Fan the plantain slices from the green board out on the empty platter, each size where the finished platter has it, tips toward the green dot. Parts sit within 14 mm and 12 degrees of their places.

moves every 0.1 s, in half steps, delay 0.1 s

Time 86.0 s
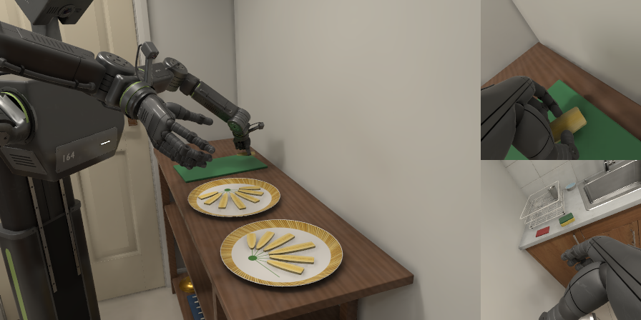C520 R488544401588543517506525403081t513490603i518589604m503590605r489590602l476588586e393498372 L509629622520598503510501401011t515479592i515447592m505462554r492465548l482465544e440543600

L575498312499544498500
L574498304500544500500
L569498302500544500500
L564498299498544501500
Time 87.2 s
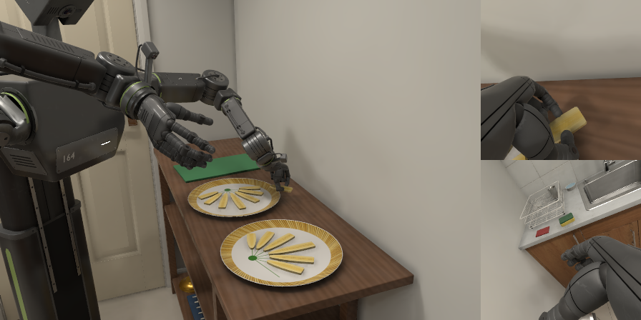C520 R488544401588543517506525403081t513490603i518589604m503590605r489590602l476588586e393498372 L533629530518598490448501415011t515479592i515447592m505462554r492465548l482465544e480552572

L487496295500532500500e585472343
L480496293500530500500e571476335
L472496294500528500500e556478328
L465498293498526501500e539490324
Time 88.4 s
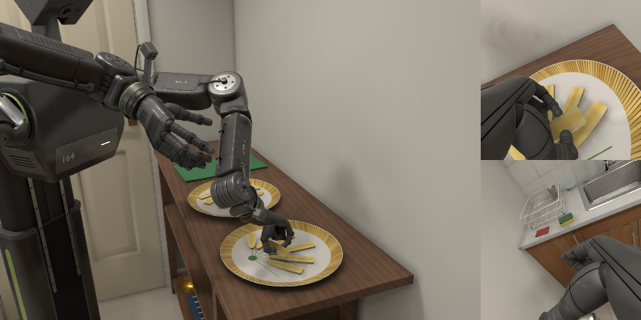C520 R488544401588543517506525403081t513490603i518589604m503590605r489590602l476588586e393498372 L520630445513598484421501439011t514478591i515446593m505462554r492465548l482465544e491547501

L485526456
L491534476
L493536488
L497534497e490522487
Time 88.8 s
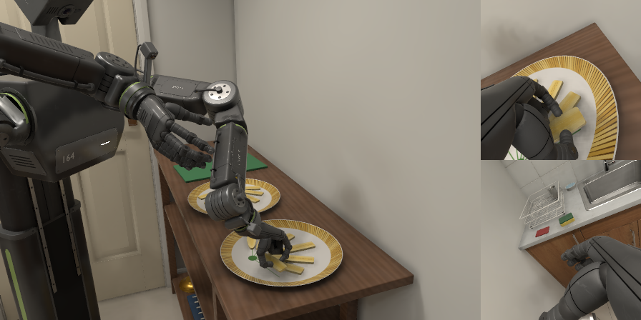C520 R488544401588543517507525403081t513490603i518589604m503590605r489590602l476588586e393498372 L518634439512598484420500441011t514478591i515446593m505462554r492465548l482465544e489551495

L498528501
L499520503
L499512503
hold
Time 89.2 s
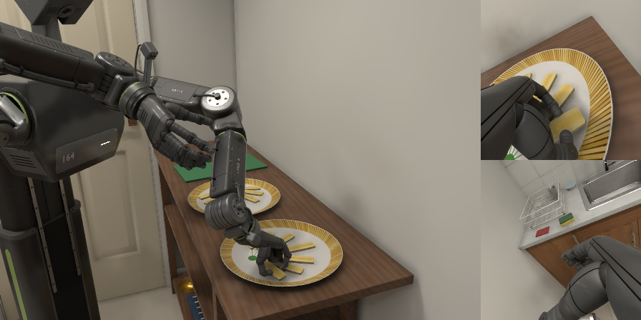C520 R488544401588543517507525403081t513490603i518589604m503590605r489590602l476588586e393498372 L518638438512598484420500441011t514478591i515446593m505462554r492465548l482465544e488554494

hold
hold
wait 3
L500500504
hold
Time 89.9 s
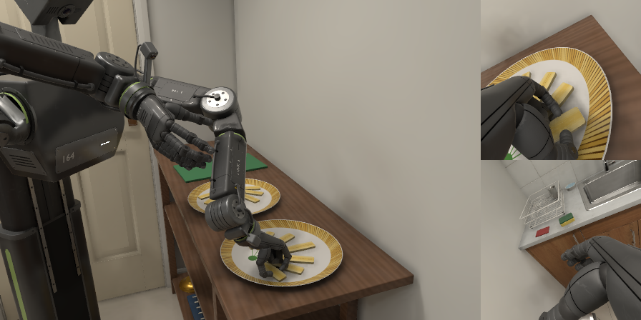C520 R488544401588543517507525403081t513490603i518589604m503590605r489590602l476588586e393498372 L518639438512598483420500441011t514478591i515446593m505462554r492465548l482465544e488554494

hold
L500498504
hold
hold
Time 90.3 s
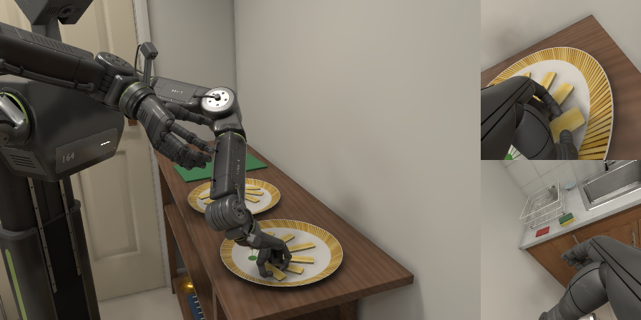C520 R488544401588543517507525403081t513490603i518589604m503590605r489590602l476588586e393498372 L519639439512598483420500441011t514478591i515446593m505462554r492465548l482465544e488554494

hold
L499496503t500498499i501505498
L499492503t500499499i500502499
L499480503t500501500i500499500
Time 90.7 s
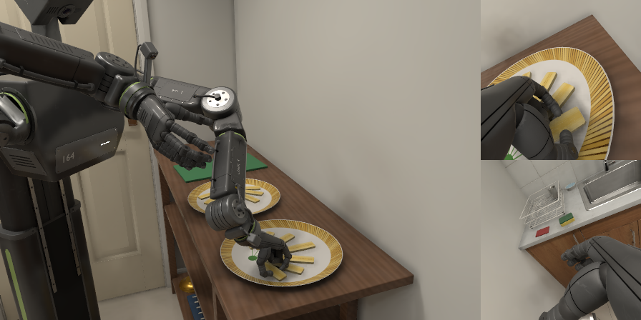C520 R488544401588543517507525403081t513490603i518589604m503590605r489590602l476588586e393498372 L519638439512598483420500441011t514478591i515446593m505462554r492465548l482465544e488554495

L499466503t500502500i500498500
L498442505497496503500t500502500i500498500
L497424514491488510500t500503500i500497500e518452536
Re502500499 L494410530477472524500t499507499i499492499m500501503r500500501l500500501e526430561
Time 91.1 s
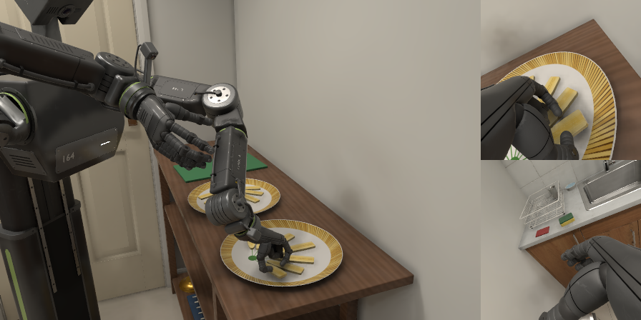C520 R488544401588543517507525403081t513490603i518589604m503590605r489590602l476588586e393498372 L518631439511598482421498439015t514480591i515443593m505462554r492465548l482465544e490549497

L493404548464454540500t498510500i498488499m500501506r500502503e527414582
L492402561451438551500t499514506i498485504m500501506r500501505l500501504e526410612
L488400569444430560500i499488505m500500505e523430637
L488400573439424564500r500501503
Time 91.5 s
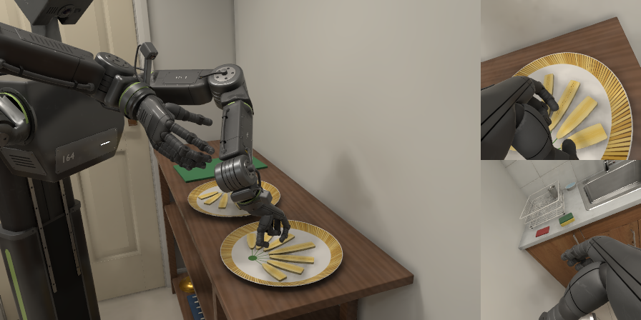C520 R488544401588543517507525403081t513490603i518589604m503590605r489590602l476588586e393498372 L517619445500594466439473426033t513492594i513429595m505464560r492466552l482466546e494536512

L486400574439424564500r500500502l500500501
L485400572439426564500r500500502l500500501
L486402568444432560500l500500501
L488414552456446547500
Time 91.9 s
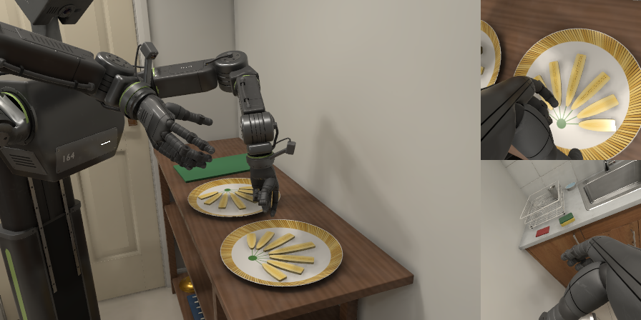C520 R488544401588543517507525403081t513490603i518589604m503590605r489590602l476588586e393498372 L515603455491576435485435426039t513496597i513425597m505463562r492466555l482466548e494534538

L490432536470462533500
L493458520l501500501
hold
hold
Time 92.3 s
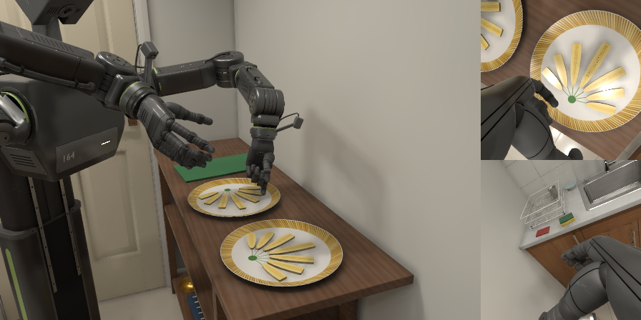C520 R488544401588543517507525403081t513490603i518589604m503590605r489590602l476588586e393498372 L514592461494562422512423437039t513496597i513425597m505463562r492466555l482466549e492534548

L498496501499500503500l500501501
hold
hold
hold
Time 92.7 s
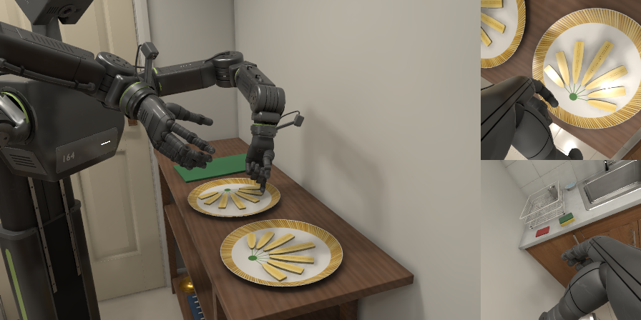C520 R488544401588543517507525403081t513490603i518589604m503590605r489590602l476588586e393498372 L514592461493562422513423438039t513496597i513425597m505463562r492466555l482467550e491534549

hold
hold
L497500499
hold
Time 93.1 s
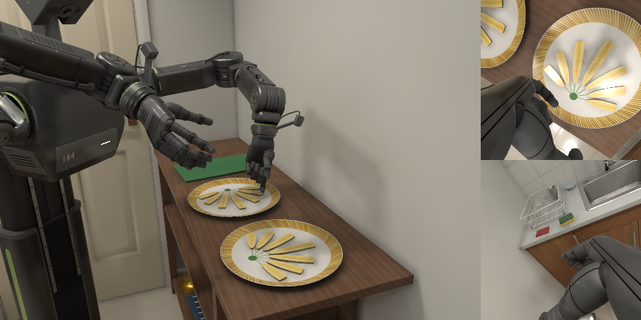C520 R488544401588543517507525403081t513490603i518589604m503590605r489590602l476588586e393498372 L514592461493562422514423438039t513496597i513425597m505463562r492466555l482467550e491534548

hold
hold
hold
hold
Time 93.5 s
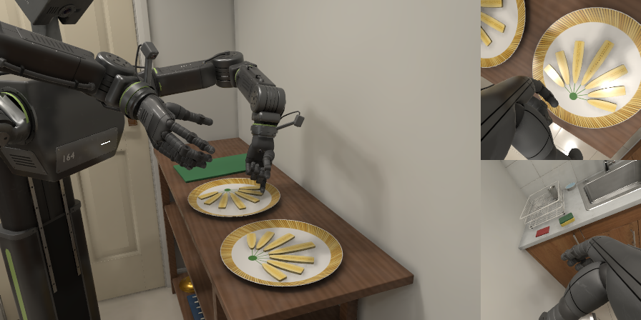C520 R488544401588543517507525403081t513490603i518589604m503590605r489590602l476588586e393498372 L514592461493562422513423438039t513496597i513425597m505463562r492466555l482467550e492534548

done
